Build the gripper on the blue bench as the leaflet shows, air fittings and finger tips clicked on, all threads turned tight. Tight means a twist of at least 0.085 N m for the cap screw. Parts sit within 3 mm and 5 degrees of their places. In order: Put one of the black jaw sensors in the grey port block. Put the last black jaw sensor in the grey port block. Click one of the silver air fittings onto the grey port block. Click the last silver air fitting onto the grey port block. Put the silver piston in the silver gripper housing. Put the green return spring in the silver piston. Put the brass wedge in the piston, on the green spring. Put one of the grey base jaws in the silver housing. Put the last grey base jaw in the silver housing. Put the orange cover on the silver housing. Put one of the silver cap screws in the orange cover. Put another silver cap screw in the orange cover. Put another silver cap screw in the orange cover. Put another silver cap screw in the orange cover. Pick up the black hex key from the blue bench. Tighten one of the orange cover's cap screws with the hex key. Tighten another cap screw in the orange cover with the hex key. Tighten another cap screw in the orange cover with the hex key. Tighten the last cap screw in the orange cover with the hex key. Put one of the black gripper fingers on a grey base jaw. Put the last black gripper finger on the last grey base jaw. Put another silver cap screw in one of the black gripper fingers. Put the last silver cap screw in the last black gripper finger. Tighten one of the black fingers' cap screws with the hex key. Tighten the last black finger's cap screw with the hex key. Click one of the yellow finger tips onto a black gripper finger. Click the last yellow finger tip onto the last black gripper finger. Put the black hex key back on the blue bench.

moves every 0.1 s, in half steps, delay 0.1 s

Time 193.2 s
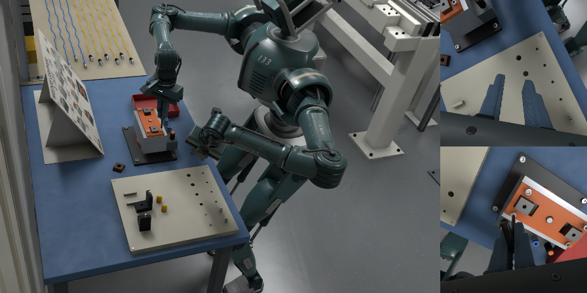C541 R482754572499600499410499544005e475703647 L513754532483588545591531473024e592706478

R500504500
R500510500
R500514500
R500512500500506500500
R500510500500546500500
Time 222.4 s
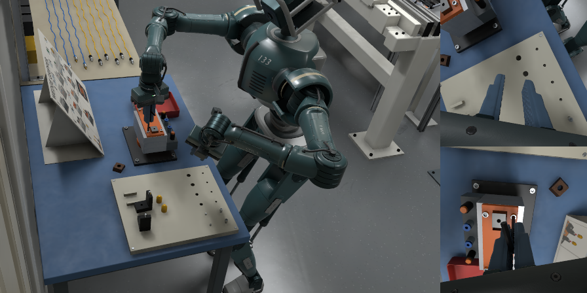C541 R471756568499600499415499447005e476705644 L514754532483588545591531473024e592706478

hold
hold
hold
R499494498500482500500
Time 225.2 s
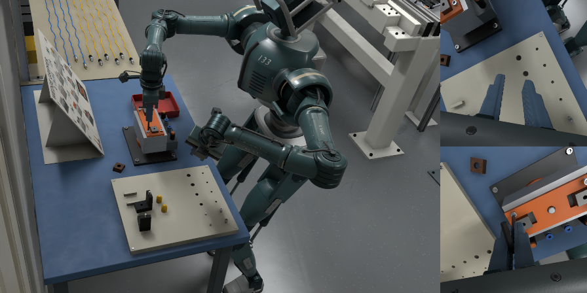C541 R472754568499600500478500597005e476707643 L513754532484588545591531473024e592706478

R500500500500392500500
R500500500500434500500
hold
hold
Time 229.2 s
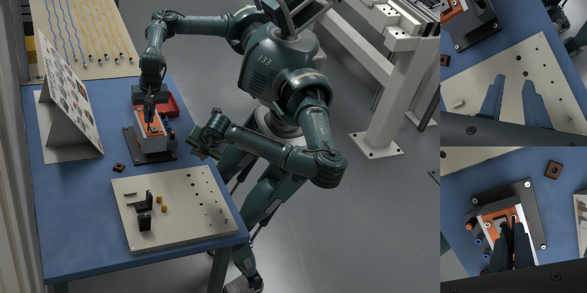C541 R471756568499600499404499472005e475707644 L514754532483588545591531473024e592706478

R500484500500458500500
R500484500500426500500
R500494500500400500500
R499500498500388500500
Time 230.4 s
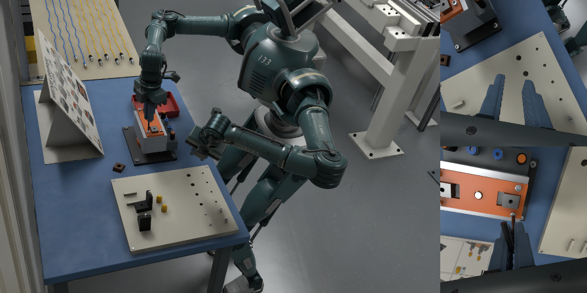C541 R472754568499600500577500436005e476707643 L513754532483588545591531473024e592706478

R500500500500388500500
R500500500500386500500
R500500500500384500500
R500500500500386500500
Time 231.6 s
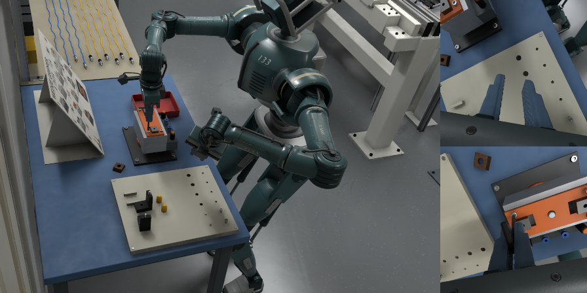C541 R472754568499600499466500594005e475708643 L513754532484588545591531473024e592706478

R500500500500394500500
R500500500500434500500
hold
hold
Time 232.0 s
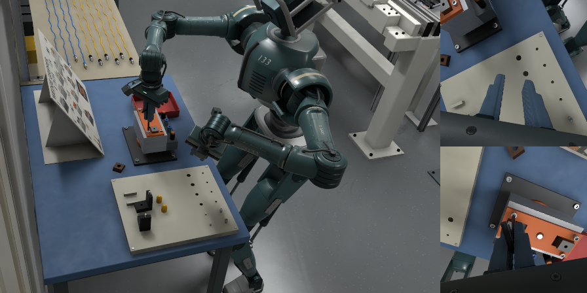C541 R471754568499600500418500557005e475708643 L513754532484588545591531473024e592706478

hold
R500504500
R500508500501498502500
R500512500
R500514500498508501500
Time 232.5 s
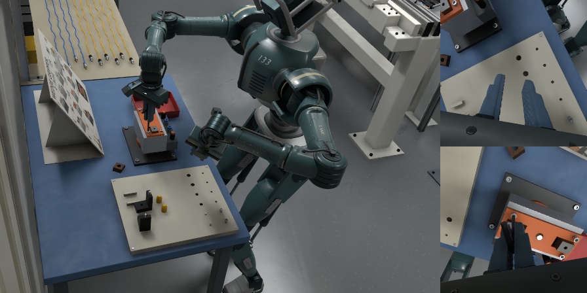C541 R471755568499600500418499557005e475708643 L513754532484588545591531473024e592706478

R500510500498548501500
R500510500499588498500
R500506500499606498500
R500504500500612500500
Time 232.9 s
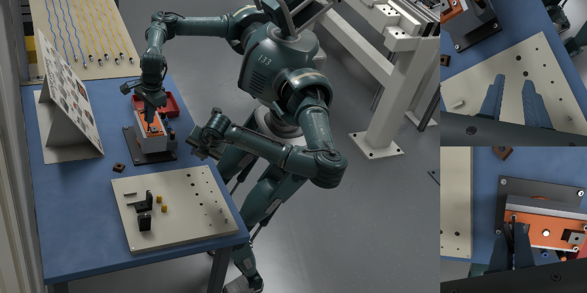C541 R472757568499600499441500581005e475709644 L514754532483588545591531473024e592706478

R500504500500612500500
R500504500500612500500
R500504500499610498500
R500504500499610498500
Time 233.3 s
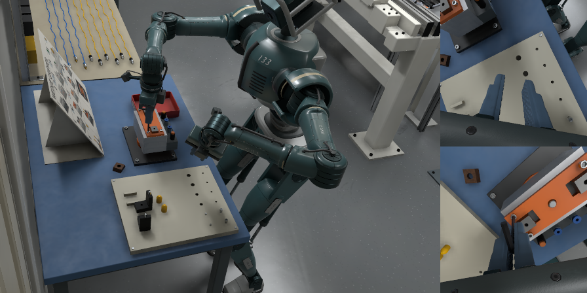C541 R472757568498600500521501598005e475709643 L514754532483588545591531473024e592706478

R500504500502612499500
R500504500502612499500
R500504500500610500500
R500504500500612500500
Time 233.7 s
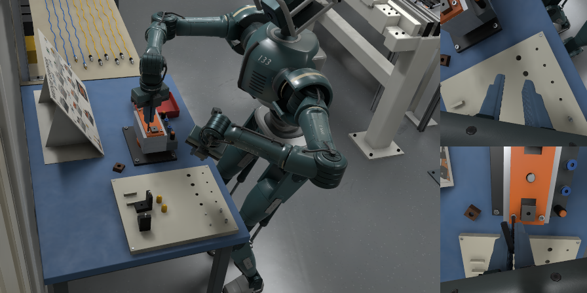C541 R472757568499600500587501550005e475709643 L514754532483588545591531473024e592706478

R500504500500612500500
R500504500500610500500
R500504500499612498500
R500504500499612498500
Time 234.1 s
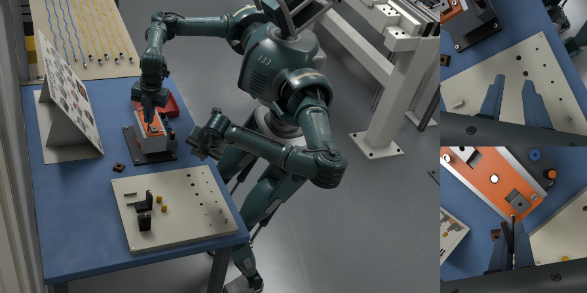C541 R472757568499600500595501469005e475709643 L514754532483588545591531473024e592706478

R500504500500612500500
R500504500502610499500
R500504500501610497500
R500504500500610500500
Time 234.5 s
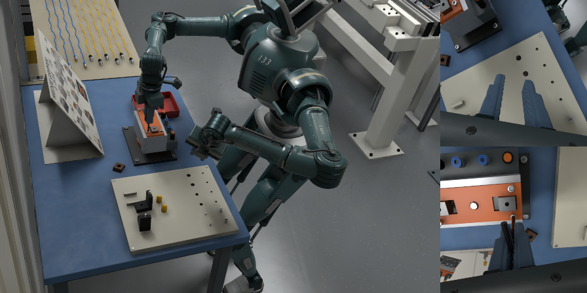C541 R471757568499600500539500408005e475709643 L514754532483588545591531473024e592706478

R500504500500612500500
R500504500500612500500
R500504500499610498500
R500504500499604498500
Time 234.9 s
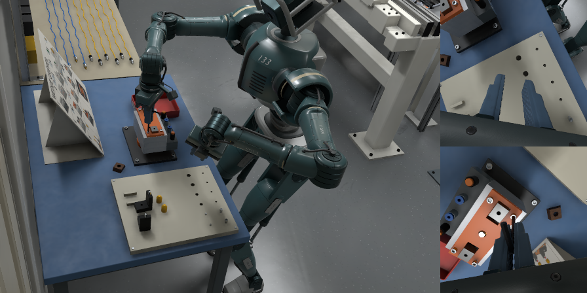C541 R471757568499600499459499409005e475709643 L514754532483588545591531473024e592706478

R500504500502566499500
R500504500502526499500
hold
hold
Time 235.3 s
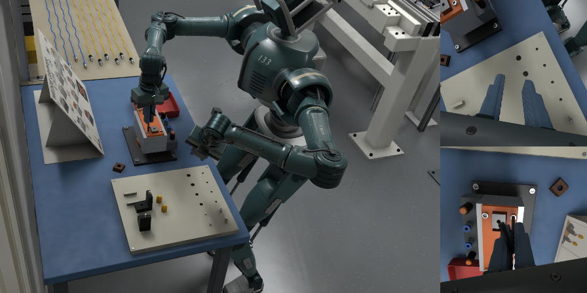C541 R471757568499600499421499439005e475709644 L514754532483588545591531473024e592706478

R500502500500490500500
R500496500500478500500
R500480500500480500500
R499464503500482500500
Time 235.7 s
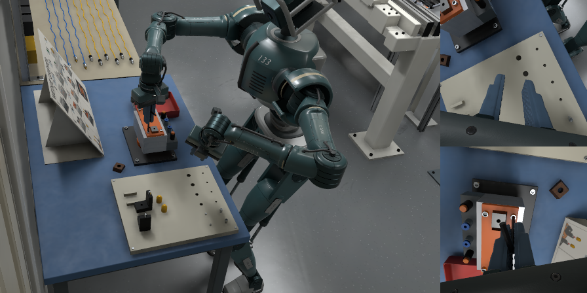C541 R471757568499600499425499433005e475709644 L513754532484588545591531473024e592706478

R498468510500454500500
R494482519500420500500
R491490522500400500500
R491492522500394500500
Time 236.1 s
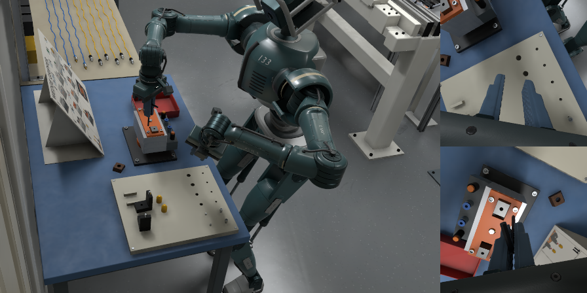C541 R471751570499600499454499411005e475706645 L514754532483588546591531473024e592706478

R491496522500392500500
R491498522501392502500
R492498524501392502500
R492498524500392500500
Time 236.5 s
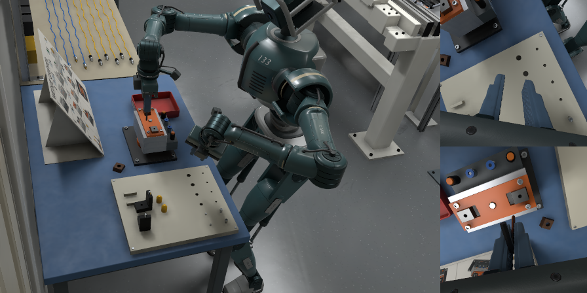C541 R469750575499600500533500406005e474706650 L513754532483588545591531473024e592706478

R491500522499390498500
R490500523500392500500
R491500522500390500500
R492500524500390500500
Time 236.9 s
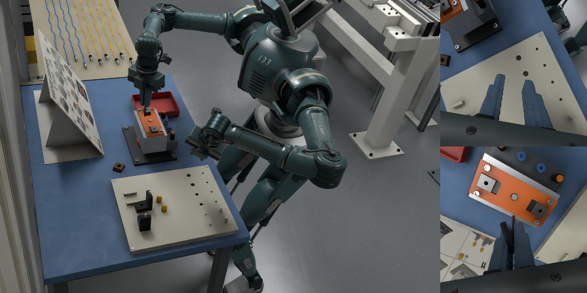C541 R467749581499600500592501461005e473707655 L513754532484588546591531473024e592706478

R492500524500390500500
R491500522500392500500
R491500522500390500500
R491502522500390500500
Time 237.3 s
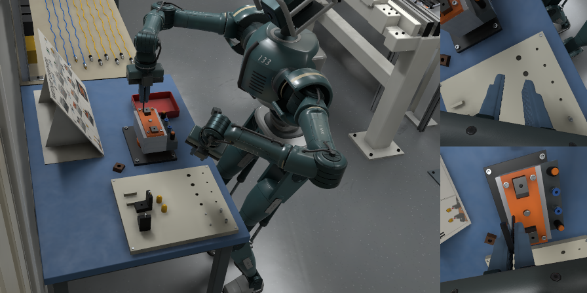C541 R465749586499600500591501542005e473708660 L513754532484588546591531473024e592706478

R491502522500392500500
R492502524500392500500
R492502524500390500500
R491504522500390500500
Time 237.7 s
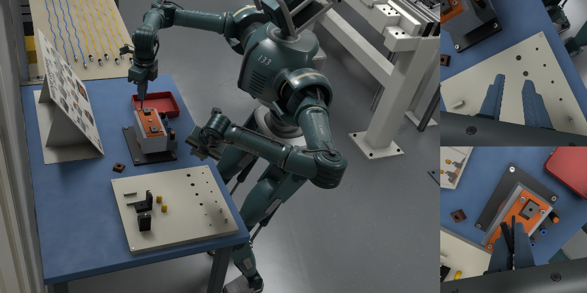C541 R463750591499600499531501595005e473709665 L513754532483588546591531473024e592706478

R490506521501398502500
R492510520501412502500
R496514513500438500500
R499516507500466500500
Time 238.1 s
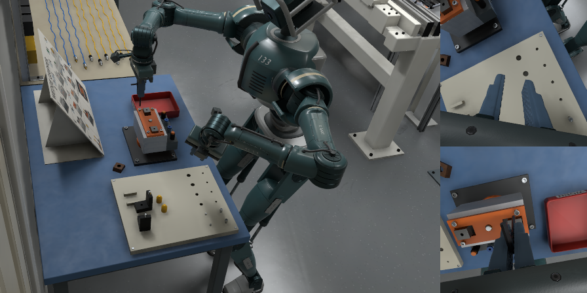C541 R461751596499600500456500590005e473710669 L513754532483588546591531473024e592706478

R499512503500484500500
hold
hold
hold
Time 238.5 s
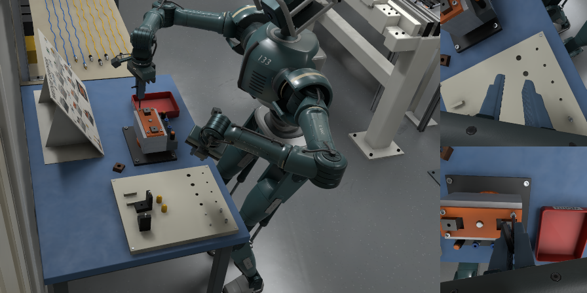C541 R461753597499600499442500581005e473711670 L513754532484588545591531473024e592706478

R500504500
R502508499
R502512499
R500514500500508500500
R500510500500546500500
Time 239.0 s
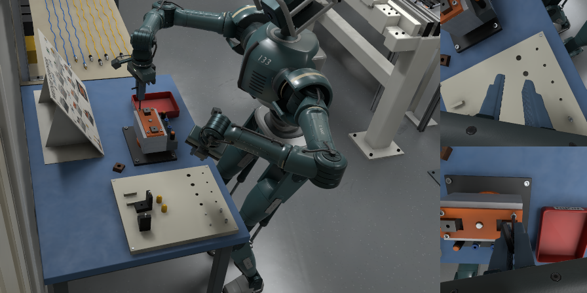C541 R461755597499600499442500582005e473712670 L513754532484588545591531473024e592706478

R500504500500590500500e500498500
R500504500502610499500
R500504500501612497500
R500504500500614500500
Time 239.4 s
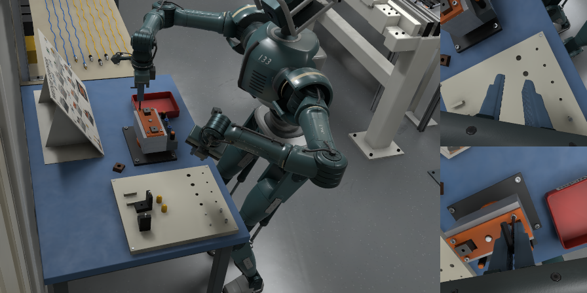C541 R461756597499600500494500600005e473712670 L514754532483588545591531473024e592706478

R500504500500614500500
R500504500500614500500
R500504500500614500500
R500504500500614500500
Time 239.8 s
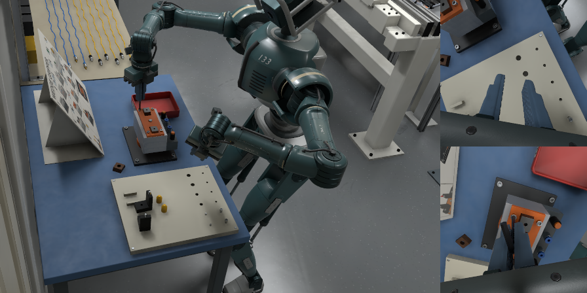C541 R461756597499600500572501569005e473712670 L514754532484588545591531473024e592706478

R500504500500614500500
R500504500500614500500
R499504498500612500500e500498500
R499504498500614500500
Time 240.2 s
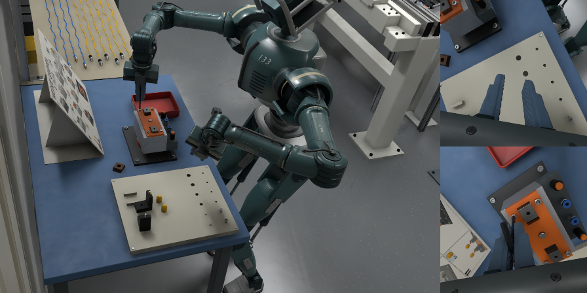C541 R461756597499600500600501490005e473713670 L514754532483588545591531473024e592706478

R499504498500614500500
R499504498500612500500
R499504498500614500500
R499504498500614500500
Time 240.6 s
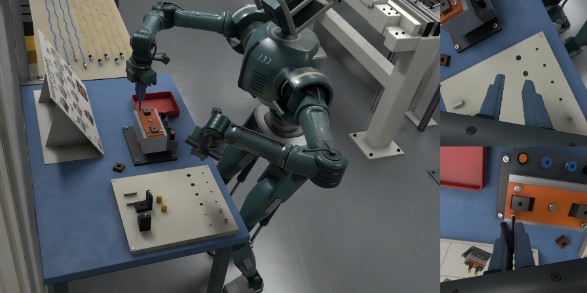C541 R461756596499600500558501418005e473713670 L514754532483588545591531473024e592706478

R500504500500614500500
R500504500498614501500
R500504500500614500500
R499504498500614500500
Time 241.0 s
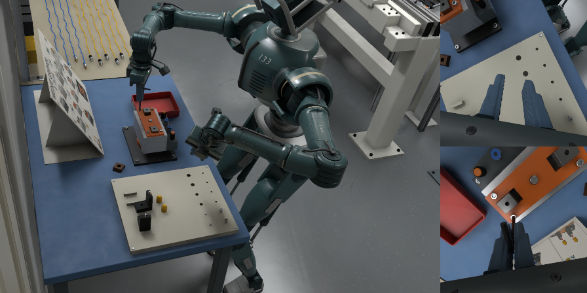C541 R461756596499600500476500403005e473713670 L514754532483588545591531473024e592706478

R499504498500614500500
R500504500500616500500e500496504
R498504501500606500500
R500504500500566500500
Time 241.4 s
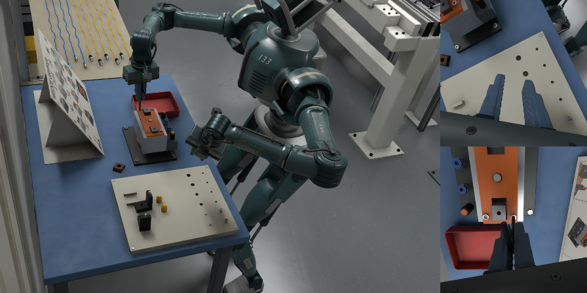C541 R461756596499600500411499455005e473713670 L514754532483588545591531473024e592706478

R500504500500524500500
hold
hold
R500492500500480500500
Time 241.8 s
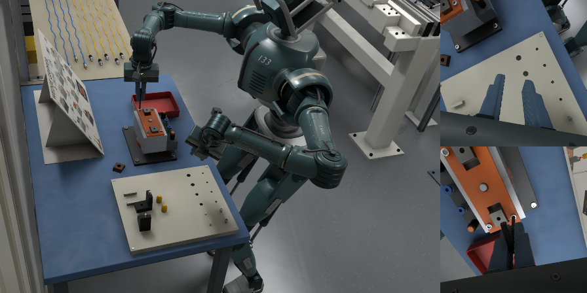C541 R461756597499600500401499483005e473713670 L514754532483588545591531473024e592706478

R500484500500458500500
R499484498500426500500
R499494498500400500500
R500500500500388500500
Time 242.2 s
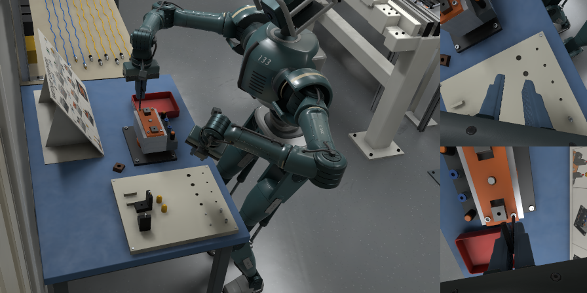C541 R461754596499600500412499453005e473712670 L513754532484588545591531473024e592706478

R500500500500386500500
R500500500500386500500
R500500500500386500500
R502500499500388500500
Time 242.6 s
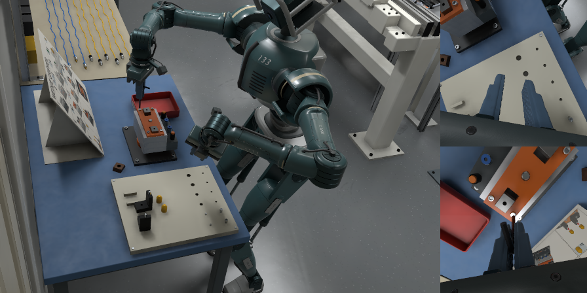C541 R461754596499600500479500402005e473712670 L513754532484588545591531473024e592706478

R502500499498386501500
R500500500498386501500
R500500500500386500500
R500500500500386500500
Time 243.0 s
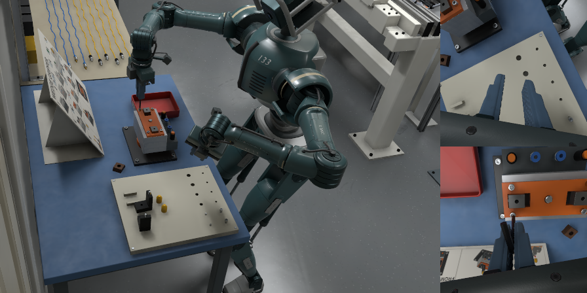C541 R461754596499600500560500420005e473712670 L513754532484588545591531473024e592706478

R500500500500386500500
R501500502500386500500
R501500502500386500500
R500500500500386500500
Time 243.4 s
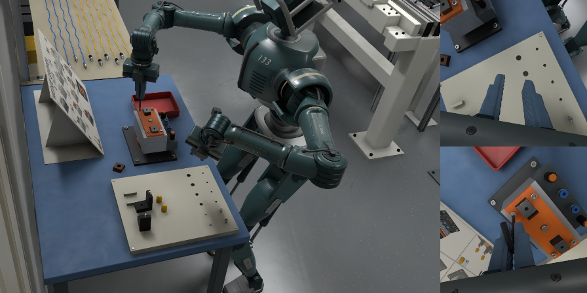C541 R461754596499600500600501495005e473712670 L513754532484588545591531473024e592706478

R500500500500386500500
R500500500500384500500
R498500501498386501500
R498500501498386501500
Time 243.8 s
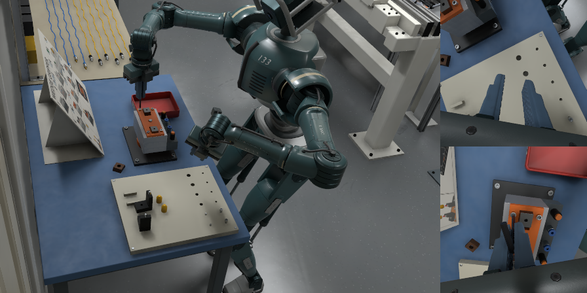C541 R462754596499600500568500573005e473712670 L513754532484588545591531473024e592706478

R500500500500386500500e500492504
R500500500500386500500
R500500500500386500500
R500500500500386500500
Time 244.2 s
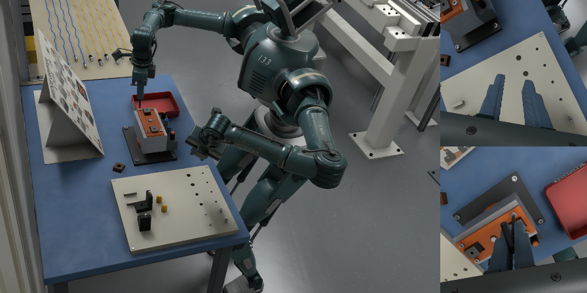C541 R461754597499600499488500599005e473711670 L513754532483588545591531473024e592706478

R500500500500392500500
R500500500500434500500
hold
R500500500501496502500
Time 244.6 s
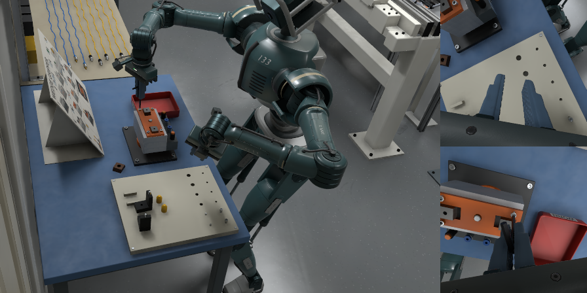C541 R461754597500600499426500567005e473711670 L513754532484588545591531473024e592706478

hold
R500500500500500500500
hold
R500504500
R500508500
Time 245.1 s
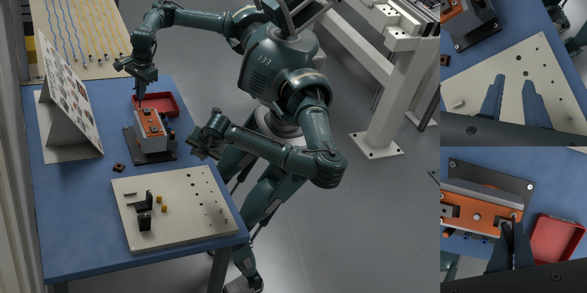C541 R461754597499600500424499566005e473711670 L513754532484588545591531473024e592706478

R500512500
R500514500500508500500
R500510500500546500500
R500506500500586500500
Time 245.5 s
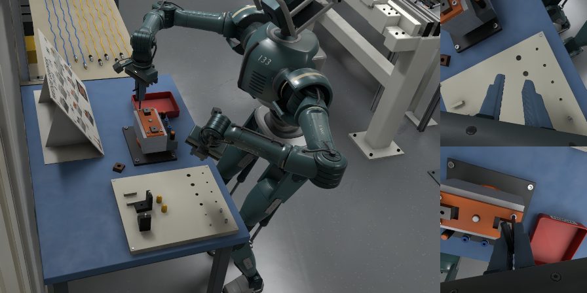C541 R461756597499600500426499567005e473712670 L514754532483588545591531473024e592706478

R500504500500606500500
R500504500499610498500
R500504500499610498500
R500504500500610500500
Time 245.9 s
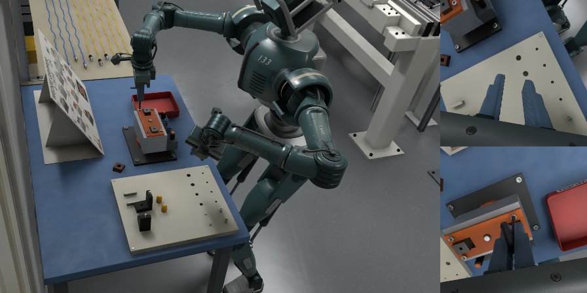C541 R461756597499600500489500599005e473713670 L514754532483588545591531473024e592706478

R500504500502610499500
R499504498500610500500
R500504500500610500500
R500504500500610500500
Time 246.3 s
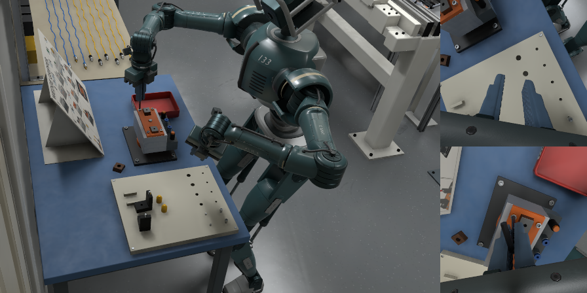C541 R461756596499600500566501575005e473713670 L514754532483588545591531473024e592706478

R500504500500610500500
R499504498500610500500
R499504498500608500500
R500504500500608500500
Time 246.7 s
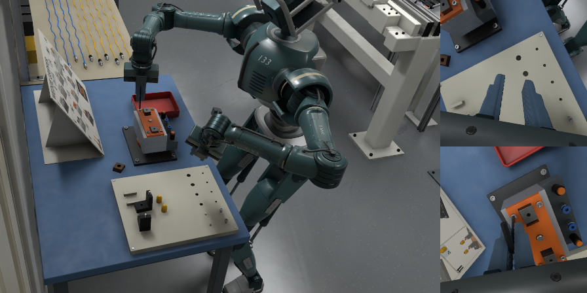C541 R461756596499600500600501501005e473714670 L514754532483588545591531473024e592706478

R500504500500612500500
R500504500500610500500
R499504498500610500500
R499504498500610500500
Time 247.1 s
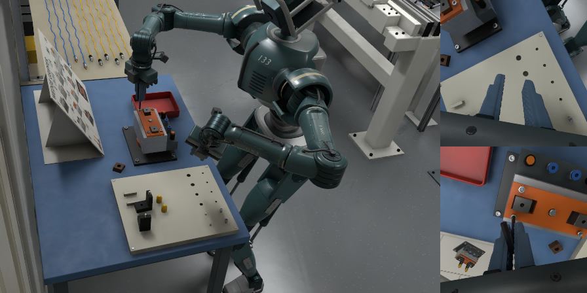C541 R461756596499600500568501427005e473715670 L514754532483588545591531473024e592706478

R499504498500610500500
R500504500500608500500e500498500
R500504500500610500500
R500504500500612500500
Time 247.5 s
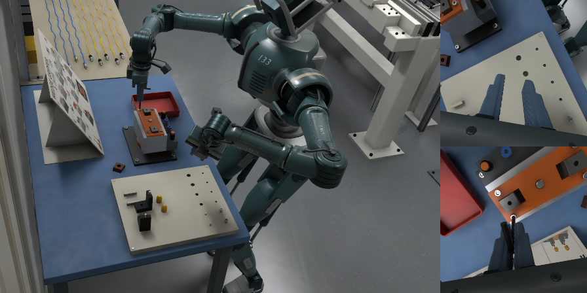C541 R461756596499600500493500400005e473715670 L514754532483588545591531473024e592706478

R500504500500612500500
R500504500500610500500
R500504500500608500500
R500504500500602500500
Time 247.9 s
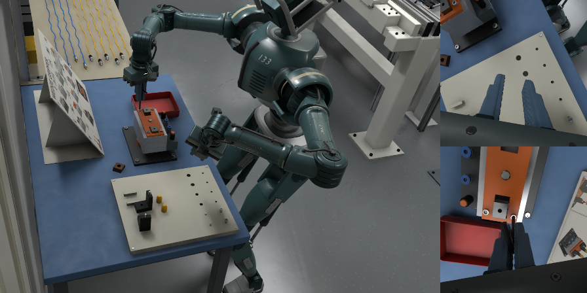C541 R461756596499600500421499439005e473715670 L514754532484588545591531473024e592706478

R500504500500564500500
hold
hold
hold
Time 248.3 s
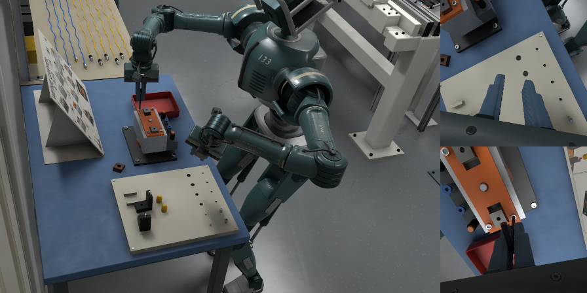C541 R461756597499600500402499483005e473716670 L514754532483588545591531473024e592706478

R500492500500482500500
R500484500500458500500
R500486500500426500500
R500494500500400500500
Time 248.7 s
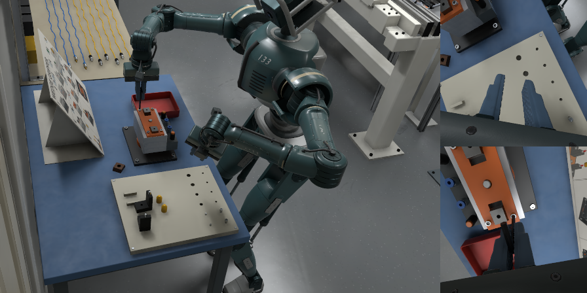C541 R461755597499600500405499468005e473715670 L513754532484588545591531473024e592706478

R499498498500390500500
R499500498500386500500
R500500500500384500500
R500500500500386500500
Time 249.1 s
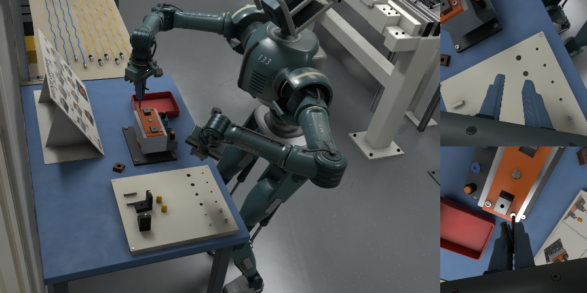C541 R461754596500600500458500409005e473714669 L513754532483588545591531473024e592706478

R500500500500386500500
R500500500498386501500
R500500500498386501500
R500500500500386500500
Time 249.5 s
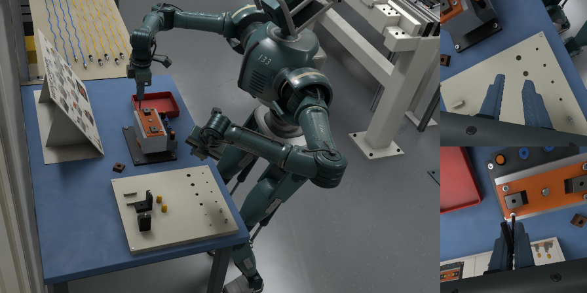C541 R461754596500600500542500409005e473714669 L513754532484588545591531473024e592706478

R502500499500386500500
R502500499500386500500
R500500500500386500500
R500500500500386500500
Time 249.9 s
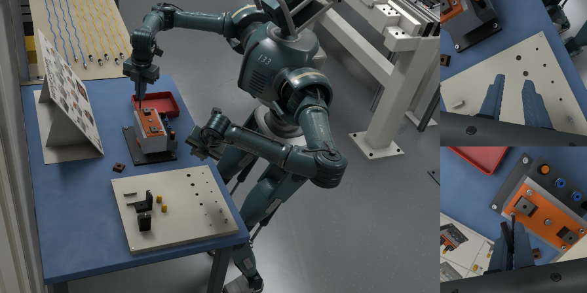C541 R461754596499600500597501474005e473713669 L513754532484588545591531473024e592706478

R500500500498386501500
R501500502498386501500
R501500502500386500500
R500500500502386499500
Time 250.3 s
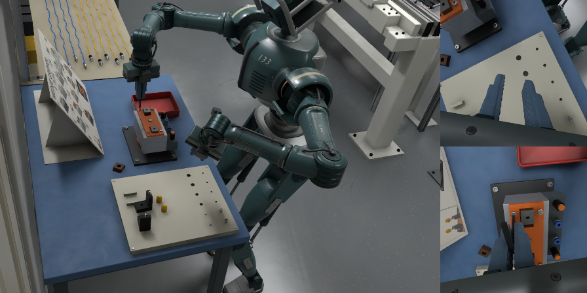C541 R462754596499600499582501557005e473713670 L513754532484588545591531473024e592706478

R500500500500384500500
R500500500500386500500
R498500501500386500500
R498500501500384500500
